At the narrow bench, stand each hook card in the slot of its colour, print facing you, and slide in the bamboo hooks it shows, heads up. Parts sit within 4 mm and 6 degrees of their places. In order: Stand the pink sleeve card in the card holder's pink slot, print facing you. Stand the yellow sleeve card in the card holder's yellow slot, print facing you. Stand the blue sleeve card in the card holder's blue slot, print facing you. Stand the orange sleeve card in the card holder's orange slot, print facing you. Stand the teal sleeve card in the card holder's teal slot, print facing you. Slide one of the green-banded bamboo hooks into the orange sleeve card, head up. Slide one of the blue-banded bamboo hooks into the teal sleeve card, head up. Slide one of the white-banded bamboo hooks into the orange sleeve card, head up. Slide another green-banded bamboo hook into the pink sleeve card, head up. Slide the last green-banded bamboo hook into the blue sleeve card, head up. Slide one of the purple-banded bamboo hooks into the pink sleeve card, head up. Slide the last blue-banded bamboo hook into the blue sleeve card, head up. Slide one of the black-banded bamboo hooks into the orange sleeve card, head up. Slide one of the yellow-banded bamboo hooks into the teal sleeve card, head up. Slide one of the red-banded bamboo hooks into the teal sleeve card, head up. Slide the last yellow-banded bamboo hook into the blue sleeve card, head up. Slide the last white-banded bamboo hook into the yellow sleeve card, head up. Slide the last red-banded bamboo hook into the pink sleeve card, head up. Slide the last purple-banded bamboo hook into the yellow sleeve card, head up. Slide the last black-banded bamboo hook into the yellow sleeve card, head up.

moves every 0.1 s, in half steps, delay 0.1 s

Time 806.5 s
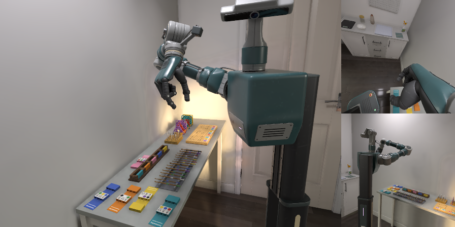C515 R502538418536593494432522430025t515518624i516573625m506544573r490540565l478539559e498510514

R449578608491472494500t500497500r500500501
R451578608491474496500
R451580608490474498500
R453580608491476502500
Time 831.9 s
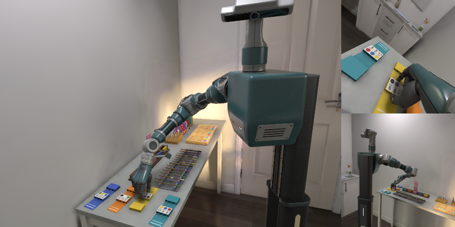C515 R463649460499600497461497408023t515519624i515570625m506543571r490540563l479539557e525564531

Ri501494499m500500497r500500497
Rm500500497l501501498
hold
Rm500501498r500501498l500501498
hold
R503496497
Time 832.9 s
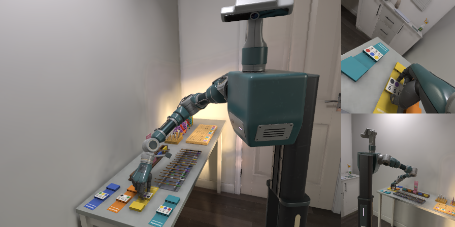C515 R463647460499600497461497408023t515519624i515570625m506544567r490541560l479540554e525563532

R503484497
hold
hold
R502500498
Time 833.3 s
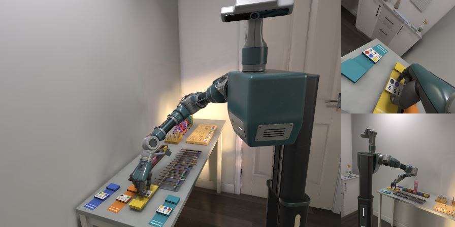C515 R463646459499600497462497408023t515519624i515570625m506544567r490541560l479540554e526562532

hold
R502496498
R502480498
R502460500e505474513
R504436509505498507500
R508420520511496515500
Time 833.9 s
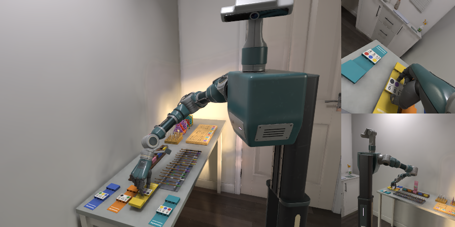C515 R463641460498600498462497408023t515519624i515570625m506544567r490541560l479540554e527558534

R513416536519492527500
R518422549527490535500
R522438558532490540500
R523454562536492541500
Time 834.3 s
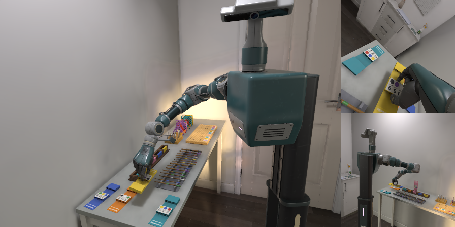C515 R465624471475596514467505406023t515519624i515570625m506544567r490541560l479540554e537547542

R523466564538492539500
R522474566540494540500
R523478571541494538500
R526482575544494534500
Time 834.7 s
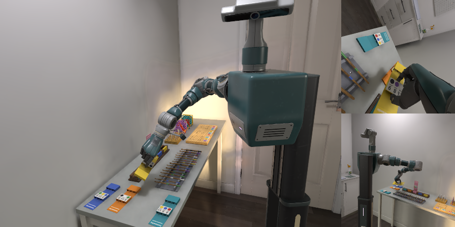C515 R468618483452581533467519407023t515519624i515570625m506544567r490541560l479540554e548539546

R525486579546496531500
R525490583549496529500
R526492588552496524500
R527494592553496520500
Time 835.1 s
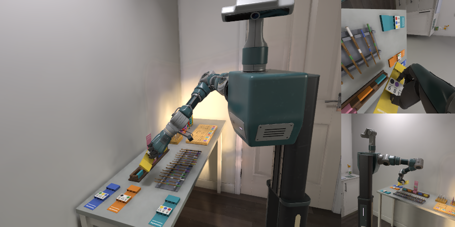C515 R471615501436556553464540416023t515519624i515570625m506544567r490541560l479540554e556532547

R526496594552496514500
R525498598554494508500
R525498598553492502500
R525500600552490497500
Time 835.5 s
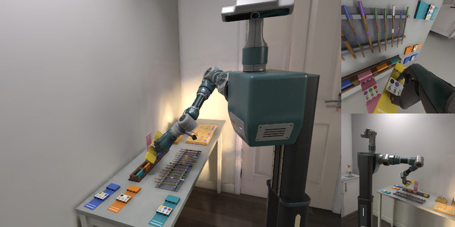C515 R476613521430528566462564433023t515519624i515570625m506544567r490541560l479540554e561526547

R527502600551488491500
R525502602552484487500e517476498
R525504600549482482500e517478498
R523504601547480482500e517480498
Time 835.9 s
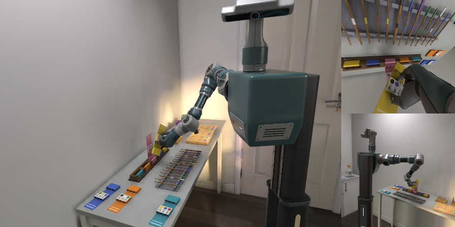C515 R480613542425508565472586457023t515519624i515570625m506544567r490541560l479540554e564521546

R521506601546476479500
R518506602544474479500
R513508597538474478500
R507510590531476480500
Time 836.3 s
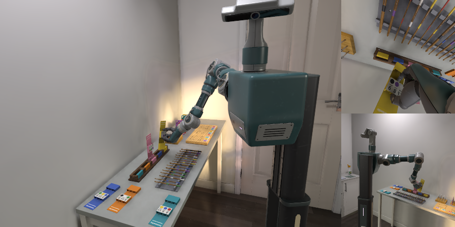C515 R483615564414500551492599486023t515519624i515570625m506544567r490541560l479540554e565518546

R496510573521482486500
R488512555514488491500
R482510533507494495500
R484506517
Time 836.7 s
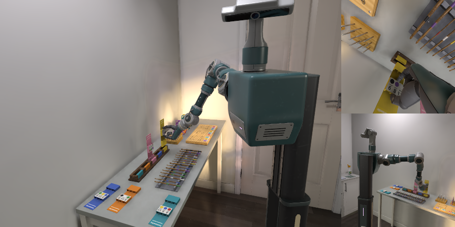C515 R482617576410501543500600497023t515519624i515570625m506544567r490541560l479540554e564521546

R490502506
R496500499
hold
hold
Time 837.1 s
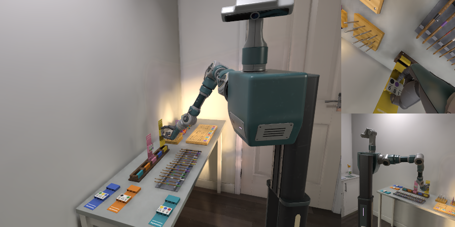C515 R480618577410501543500600497023t515519624i515570625m506544567r490541560l479540554e563522546

Rt501506499i500494499m500500499r500501499
hold
hold
R498504498
R498512498502500502500
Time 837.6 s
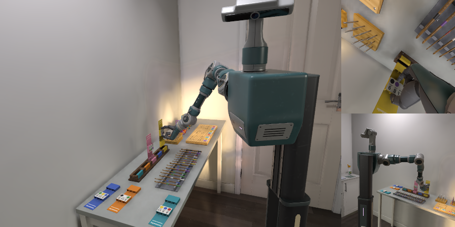C515 R480618577410501543500600497023t515520624i515570625m507544566r490542559l479540554e563522546

R498516498
R501516496
R501518496
R503524497
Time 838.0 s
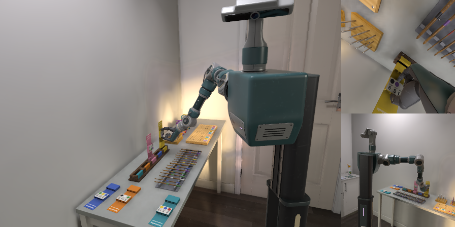C515 R480622577410500543499600498023t515520624i514570625m507544566r490542559l479540554e561525547

R500526498
R500526498
R500520498
R503514497
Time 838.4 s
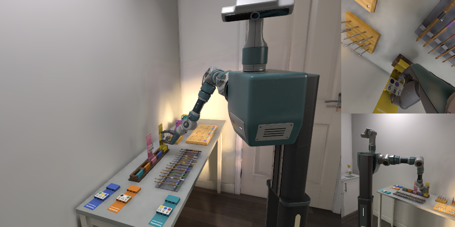C515 R479627578410500543499600498023t515520624i515570625m507544566r490542559l479540554e559529547

R501506496
hold
R500498498
hold
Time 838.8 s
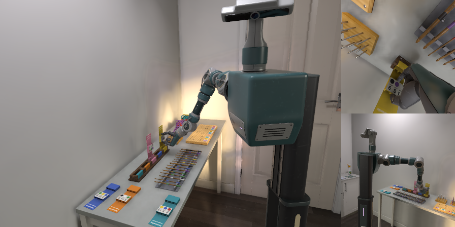C515 R480628577410500543499600498023t515519624i515571626m507544566r490542559l479540554e559530547

hold
Rt500503500i501497500
Rt499500500i500499500
Rt500499500i500501500
Rt500498500i500502500
Rt501498500i500502500
Rt500497500i500503500
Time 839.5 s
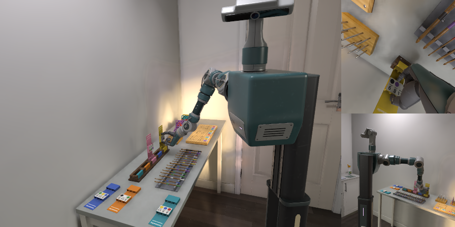C515 R480628577410500543499600498027t515517624i515573626m507544566r490542559l479540554e559530547

Rt500492500i500510500m500499503r500500502l500500502
Rt500492500i500511500m500499505r500500503l500498503
Rt500495500m500500506r500500504
Ri500503500m500500505l500499503
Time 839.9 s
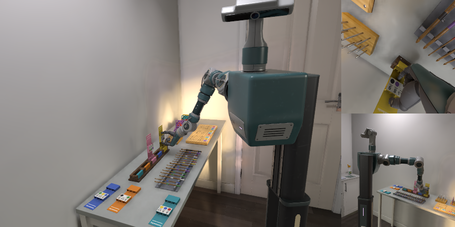C515 R480628577410500543499600498039t515510624i515583626m507543571r490541562l479539557e559530547

hold
Rr499500502
Rl500500501
R503498497
R505498495r500499501
R507498495m500500501
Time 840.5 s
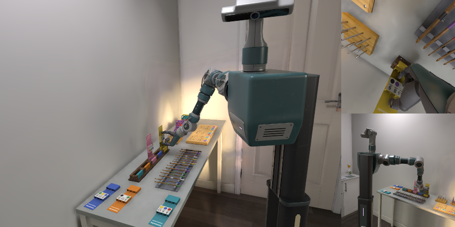C515 R480628577410500543499600498039t515510624i515584626m506543574r490541565l478539559e559530547

R512498492
R519498490r500500501
R526496477497502503500
R528494455492510508500
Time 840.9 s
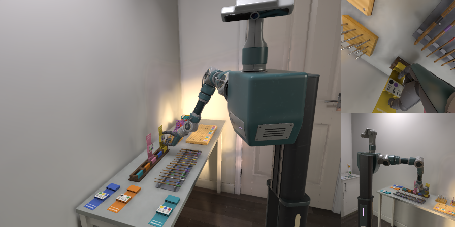C515 R483628576410500543498600497039t515510624i515584626m506543575r490541566l478539559e560528547

R517494424484522519500
R498496391475536529500
R477500372467544536500
R462502367465548539500
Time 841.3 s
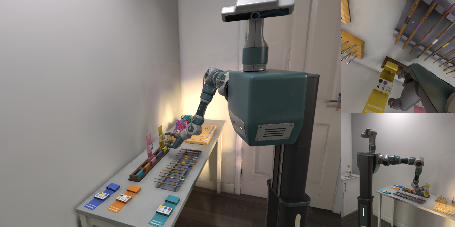C515 R484627557422494562479596483039t515510624i515584626m506543575r490541566l478539559e558532547

R451504372464548541500
R441504376464546541500
R436506381463546539500e427598469
R431506384461546538500e421596460
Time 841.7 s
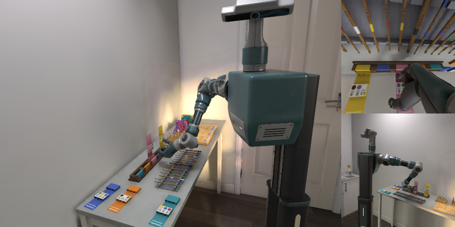C515 R475628534448496585448580472039t515510624i515584626m506543575r490541566l478539559e546551543

R427504387461546538500e417592449
R428506392461546536500
R425504395461546536500
R424506399459546536500
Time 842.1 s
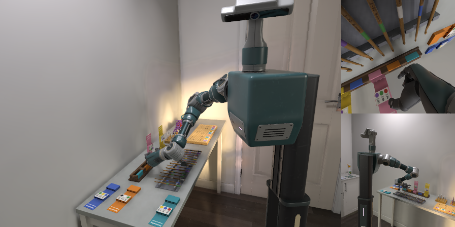C515 R461630512477512597421556474039t515510624i515584626m506543575r490541566l478539559e530569531

R421506405459546536500
R418506408458544534500
R417506412458544534500
R416508416458546534500
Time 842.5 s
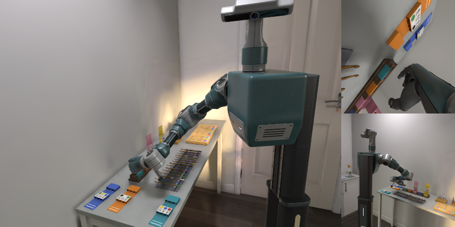C515 R448632495499535594407533487039t515510624i515584626m506543575r490541566l478539559e517582513

R417510420458546534500e440530403
R415510424458546534500
R414512428458546532500
R413514431458546532500
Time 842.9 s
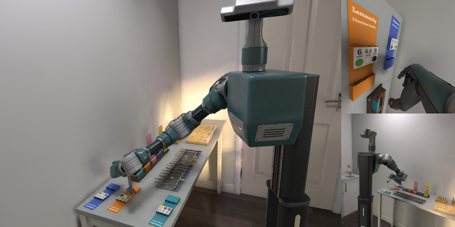C515 R432636479517562576401511513039t515510624i515584626m506543575r490541566l478539559e506587493

R417516439461544530500
R423518448465540527500
R441520462472532523500
R460520477482522516500
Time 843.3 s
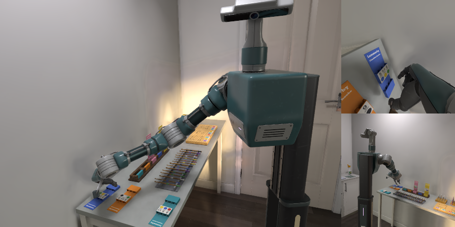C515 R416641466524583550409501541039t515510624i515584626m506543575r490541566l478539559e497585473

R480516489490512510500
R491506496
hold
R502498500
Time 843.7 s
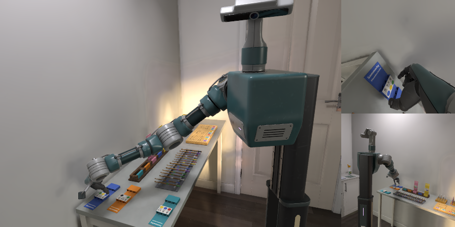C515 R411644463523588543412499548039t515510624i515584626m506543575r490541566l478539559e495584469

hold
hold
hold
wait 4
R504506501
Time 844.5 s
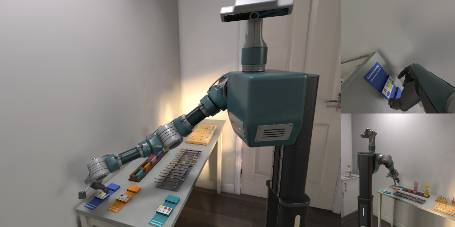C515 R411644463522587543412499548039t515510624i515584626m506543575r490541566l478539559e496584469

R504512501500498498500
R504518499
R502518498
R502520498
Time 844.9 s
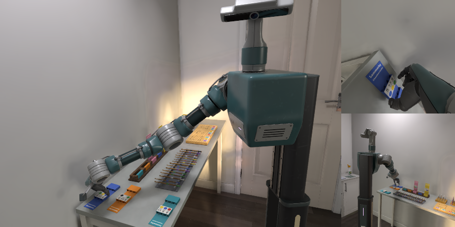C515 R411647464523587543412500547039t515510624i515584626m506543575r490541566l478539559e496584468

R502518498
R502512498
R502506498
hold
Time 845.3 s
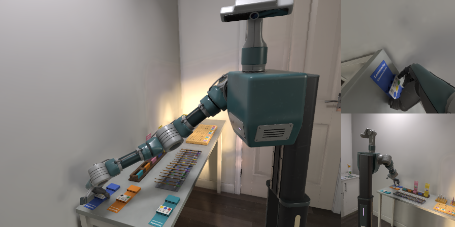C515 R411650464523587543412500547039t515510624i515584626m506543575r490541566l478539559e496584466

hold
hold
Rt500505500i501496500
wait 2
Rt500501500
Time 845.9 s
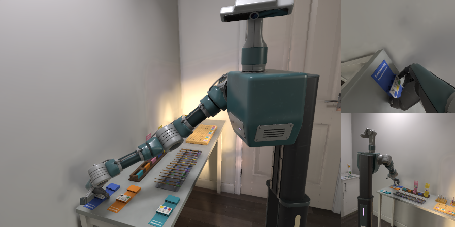C515 R411650464523587543412500547035t515512624i515582626m506543574r490541566l478539559e496584466

Rt500505500i500495500m500500497r500500498l501501499
Rr500500497l501501497
Rt500506499i500494499m500500497
Rm500500497r500500497l501500498
Rm500500497r500500497l500500498
Rm500500497
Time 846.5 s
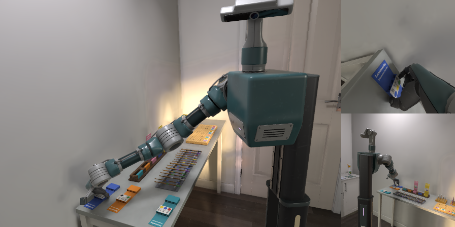C515 R411650464523587543412500547034t515513624i515581625m507544570r490541562l479539556e496584466

R515490497
R539476492m500501498r500501498l500501499
R562462497498502502500e536528569
R580448510492504507500e548528590
